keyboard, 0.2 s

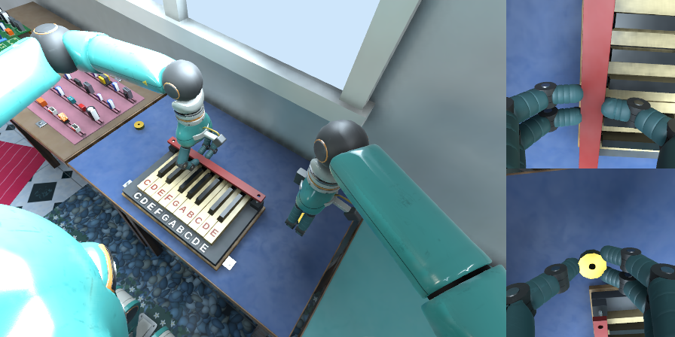R 142 523 247, 0 100 -1, -61 -1 -79, 18, tips 0 -18 145, 12 17 146, -12 16 146. L -93 559 412, 6 100 -2, -58 2 -81, 14, tips 0 17 129, 12 -14 130, -12 -14 130. Base. Camera 619, 5 82 57, 100 -7 0

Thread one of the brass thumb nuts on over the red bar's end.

R> x15 L> f7 x14
